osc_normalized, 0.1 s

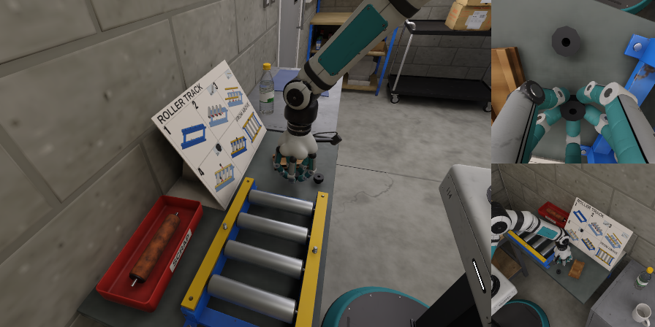R 497 -124 38, 0 0 -100, 60 80 0, 24, tips 0 -20 146, 19 -6 146, 11 16 146, -11 16 146, -19 -7 146. Base. Camera 425 426 527, 29 -72 -63, -94 -34 -5

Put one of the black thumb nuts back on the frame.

[0.002, 0.008, 0.117, -0.004, -0.019, 0.014, 0.89, 0.000, 0.000, 0.000, 0.000, 0.000, 0.000, 0.000, 0.000, 0.000, 0.000, 0.000, 0.000, 0.000, 0.000, 0.000, 0.000, 0.000, 0.000]
